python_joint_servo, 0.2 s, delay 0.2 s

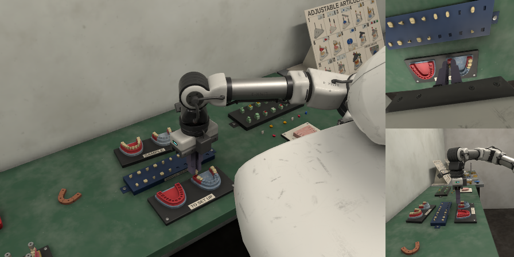R joints 50 107 -79 120 -69 90 55, 628 94 54, 0 0 -100, 30 -95 0, 7. Torso joints 458. Base. Camera -19 338 689, 75 -28 -60, -36 -93 -1
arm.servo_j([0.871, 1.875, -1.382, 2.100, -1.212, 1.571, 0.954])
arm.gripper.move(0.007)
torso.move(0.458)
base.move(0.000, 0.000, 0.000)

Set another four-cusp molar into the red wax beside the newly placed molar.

arm.servo_j([0.870, 1.865, -1.401, 2.110, -1.231, 1.558, 0.956])
arm.gripper.move(0.000)
